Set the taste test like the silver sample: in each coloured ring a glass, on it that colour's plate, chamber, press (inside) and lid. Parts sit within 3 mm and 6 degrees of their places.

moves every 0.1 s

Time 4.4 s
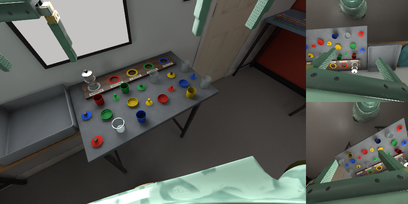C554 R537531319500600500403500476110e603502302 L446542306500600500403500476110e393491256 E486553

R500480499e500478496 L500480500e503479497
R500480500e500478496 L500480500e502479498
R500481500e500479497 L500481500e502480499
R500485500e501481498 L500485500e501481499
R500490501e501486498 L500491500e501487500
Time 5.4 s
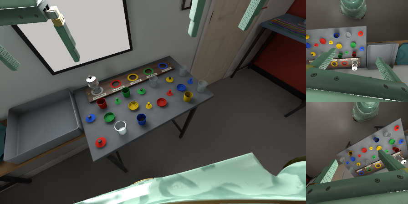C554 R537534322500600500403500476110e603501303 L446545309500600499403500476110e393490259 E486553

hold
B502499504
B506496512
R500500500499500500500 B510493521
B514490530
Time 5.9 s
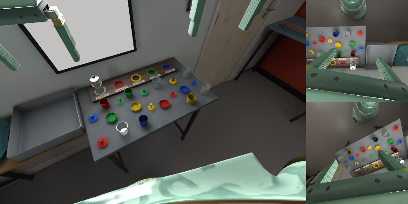C554 R537534322500600500403500476110e603501301 L446545309500600499403500476110e394490259 E486554

B518487538
B522486544
B524485549
B526483553
B527482557
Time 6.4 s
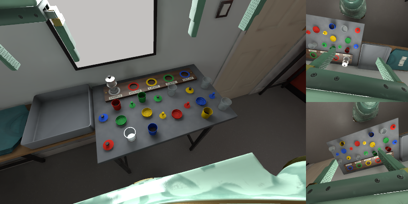C554 R537534322500600499403500476110e604501299 L446545309500600499403500476110e394490259 E486553

B528482558
B528482557
B528482556
B526483553
B523485548
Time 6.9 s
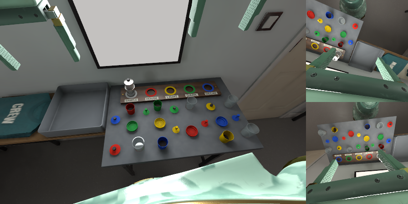C554 R537534322500600499403500476110e603501299 L446545309500600499403500476110e393490259 E486553

B520487541
L499499498 B516489534
B513491526
R500499499 B509494517
B504497508
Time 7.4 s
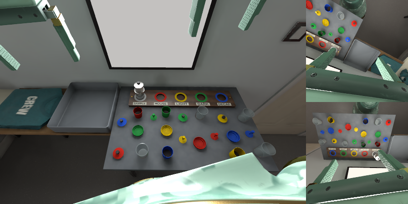C554 R537534322500600499403500476110e602501302 L445545309500600499403500476110e393490258 E486553

hold
hold
hold
hold
hold
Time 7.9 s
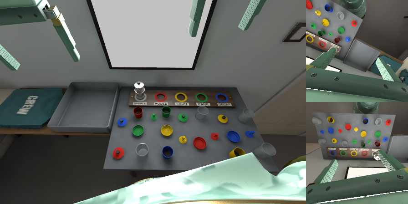C554 R537534322500600499403500476110e602501303 L445545309500600499403500476110e393490258 E486553

hold
hold
E496500
E476499
E446497
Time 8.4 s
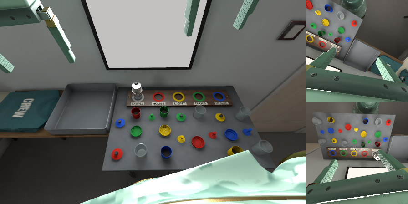C554 R532534324500600499404500471110e599501308 L442545306500600499404500471110e392490253 E483553

E418496
E406496
E417496
E446497
hold
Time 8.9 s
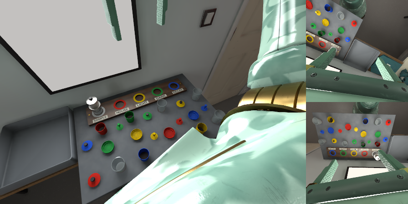C553 R493534328501600500424500435110e561502340 L417545276501600499424500435110e393491208 E460552

hold
hold
hold
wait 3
R500502499499501500500
R500507499496503501500
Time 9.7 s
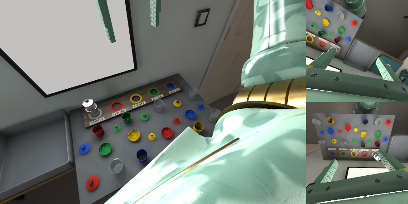C553 R491535328500600498424499435110e559502342 L417545274501600499425500434110e394491205 E459552

R499515498491505501500e505511505
R498522495486508502500e508516506
R497528492481513502500e511523508
R496532488476518502500e514528508
R494532484471522502500e518533507
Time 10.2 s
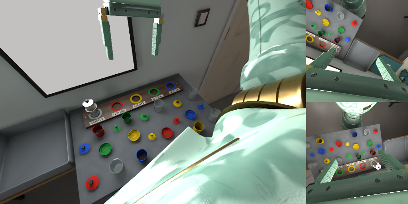C553 R490549323492593465412478459110e563512345 L417545274501600499425500434110e394491205 E459552

R493531481466528501500e521534504
R490528481461534498500e525535501
R488523484457540494500e527538498
R487518491454544490500e531536493
R486517502451548485500e534531488
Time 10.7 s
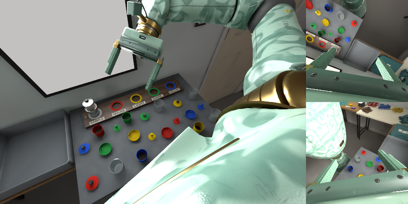C553 R483562316456550425412491546110e577531345 L417545274501600499425500434110e394491205 E459552

R487518516450550482500
R492524528449550479500
R499532537449549477500
R508539542452547476500
R517546542454545476500
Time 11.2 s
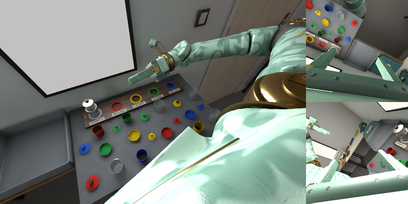C553 R482580334411520460489577563110e594542335 L417545274501600499425500434110e394491205 E459552

R525549538459541478500
R530548531465535481500
R531542523472529484500
R527534516479523487500
R520524510486516491500
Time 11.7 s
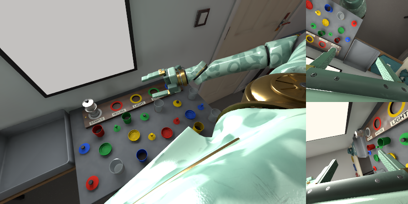C553 R497602347407537498537593505110e604541326 L417545274501600499425500434110e394491205 E459552

R511513505492509495500
R504504501
hold
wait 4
R500499499
hold
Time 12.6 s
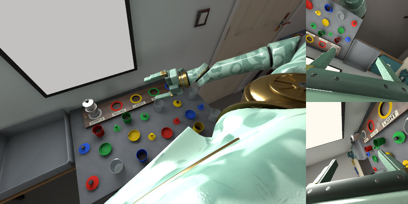C553 R499604348408540501540592499110e605541325 L417545274501600499425500434110e394491205 E459552

hold
hold
R500500501500501500500
R499501505498504499500
R497502512494508498500
R495504520490512497500
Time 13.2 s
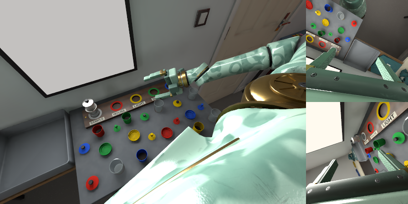C553 R499605350409541505541591493110e604541326 L417545274501600499425500434110e394491205 E459552

R494506526487518496500
R495508531484523495500
R497510534480527495500
R499512535477531495500
R502515533474535495500
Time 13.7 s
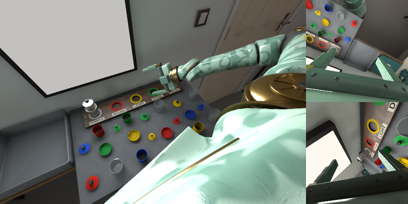C553 R497610367421555527534577446110e599543331 L417545274501600499425500434110e394491205 E459552

R505517530472538496500e486510510
R507519523471540496500e485514510
R510522514470541495500e485514510
R512521506470542495500e485514509
R513520497471541494500e483514509
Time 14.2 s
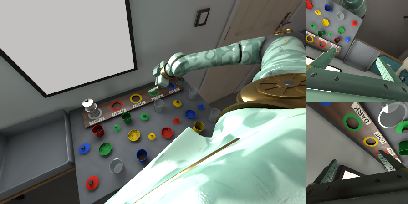C553 R501621378453579538480532408110e591549337 L417545274501600499425500434110e394491205 E459552

R514518489473539493500e485514507
R513515483475535493500e485514506
R512511479478532492500e486514505
R511508477480528491500e487514504
R509505478483524491500e488513503
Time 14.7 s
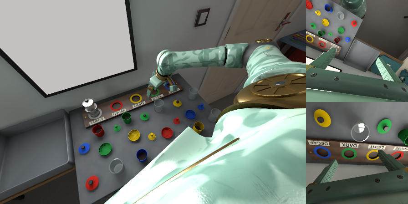C553 R508628368485597518427501432110e583557340 L417545274501600499425500434110e394491205 E459552

R508502480486519492500e490511502
R506500483489515493500e492509501
R505500487492511494500e494508500
R503500491494507496500e496505500
R502500495497503498500e498503500
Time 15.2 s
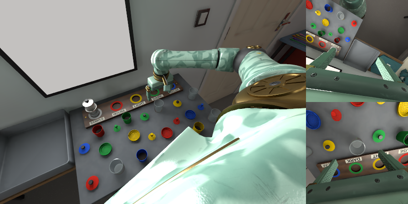C553 R511629360499600501411500454110e580562340 L417545274501600499425500434110e394491205 E459552

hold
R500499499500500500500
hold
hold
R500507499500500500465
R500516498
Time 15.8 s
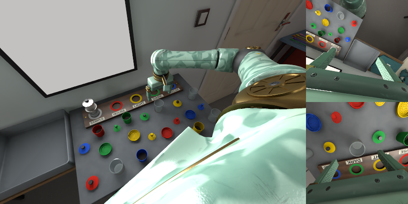C553 R511630360500600500411500454093e579562340 L417545274501600499425500434110e394491205 E459552

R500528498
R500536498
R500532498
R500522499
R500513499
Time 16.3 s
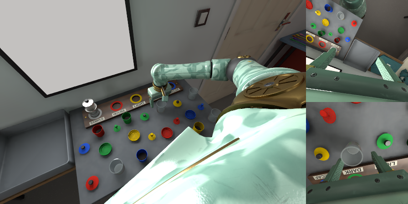C553 R510645359500600500411500454075e577569338 L417545274501600499425500434110e394491205 E459552

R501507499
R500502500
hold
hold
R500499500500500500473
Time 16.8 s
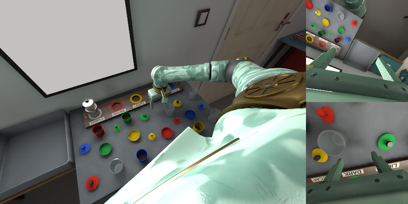C553 R511647359500600500411500454075e576570338 L417545274501600499425500434110e394491205 E459552

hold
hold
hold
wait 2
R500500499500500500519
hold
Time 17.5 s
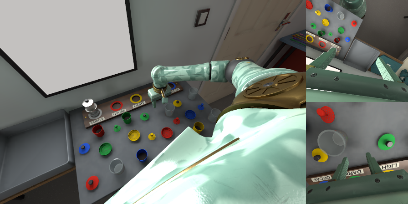C553 R510647359500600500411500454059e576570338 L417545274501600499425500434110e394491205 E459552

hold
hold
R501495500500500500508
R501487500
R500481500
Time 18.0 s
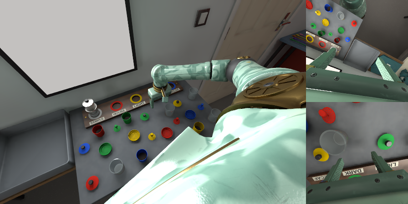C553 R511645359500600500411500454075e577569338 L417545274501600499425500434110e394491205 E459552

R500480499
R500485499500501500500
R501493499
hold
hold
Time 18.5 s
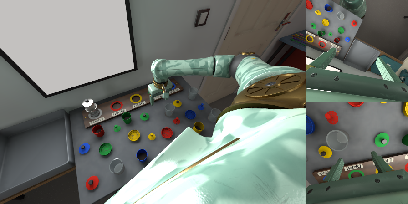C553 R511639358500600500411500455075e578566339 L417545274501600499425500434110e394491205 E459552

R500500500
R504500498
R512500494
R524503489
R534506484
R532511485
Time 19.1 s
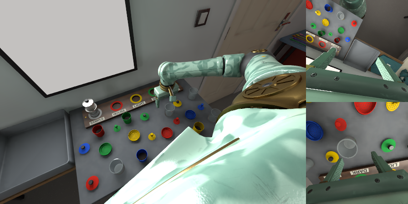C553 R520640354500600500411500455075e587562336 L417545274501600499425500434110e394491205 E459552

R519517490
R507518496
R502512499
R500505500
R500501500
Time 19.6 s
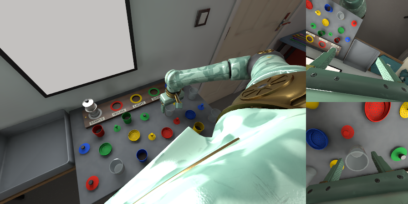C553 R525647351500600500411500455075e589562334 L417545274501600499425500434110e394491205 E459552

hold
R500499500501500500473
hold
hold
hold
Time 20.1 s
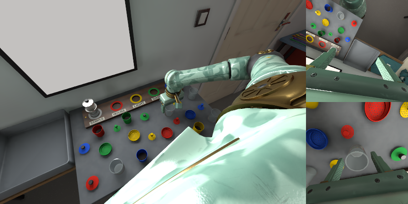C553 R525647351500600501411500455058e589562334 L417545274501600499425500434110e394491205 E459552

hold
hold
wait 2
R499494502500500500490
R497487506
R491484517
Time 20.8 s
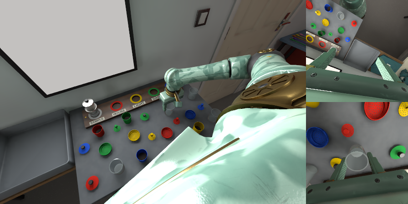C553 R525644353500600501411500455054e589561335 L417545274501600499425500434110e394491205 E459552

R484484528
R479486537
R476489542
R476493542500500500500
R476496542
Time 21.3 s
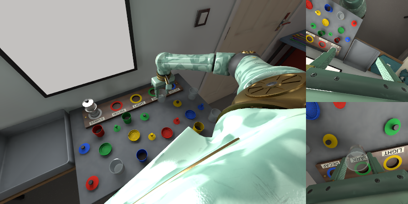C553 R514638373500600499411500455054e576566340 L417545274501600499425500434110e394491205 E459552

R477499541
R479501538
R484501528
R490501517501500500500
R496500508
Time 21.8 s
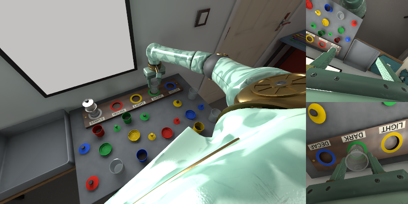C553 R504639390500600499411500455054e558570344 L417545274501600499425500434110e394491205 E459552

R500500502
hold
hold
R500505500
R500511500
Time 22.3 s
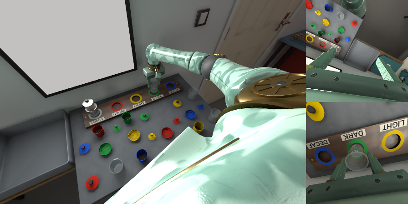C553 R504641391500600500411500455054e557570344 L417545274501600499425500434110e394491205 E459552

R500514500
R500513500
R500509500
R500504500
hold
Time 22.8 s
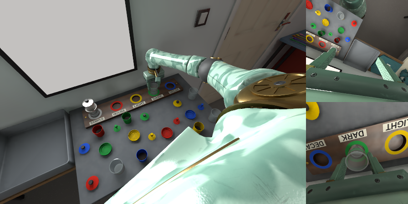C553 R503646391500600500411500455054e554573343 L417545274501600499425500434110e394491205 E459552

hold
hold
R500500500500500500513
hold
hold
R501500499
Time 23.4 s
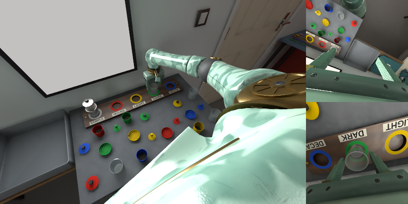C553 R503646391500600500411500455067e554573343 L417545274501600499425500434110e394491205 E459552

R501496499
R500489500
R503481499
R509475498
R521477497
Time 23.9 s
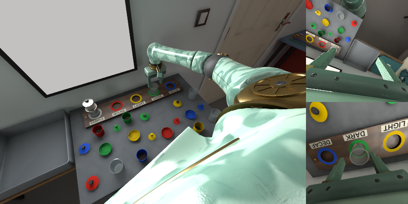C553 R506637391500600500411500455067e559570344 L417545274501600499425500434110e394491205 E459552

R536485495
R546492493499500500508
R550495492
R552498493
R552500493500500500500
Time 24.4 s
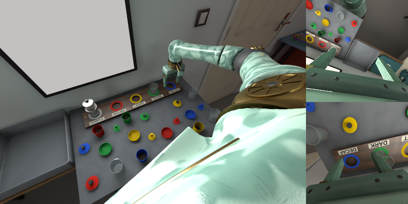C553 R532634387500600500411500455075e581562339 L417545274501600499425500434110e394491205 E459552

R551503492
R551505492
R550506493
R548508493
R539508494
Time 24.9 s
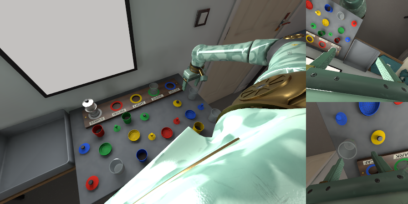C553 R559637383500600500411500455075e597550332 L417545274501600499425500434110e394491205 E459552

R527505496500500499500
R514503498
R506501499
hold
hold
hold
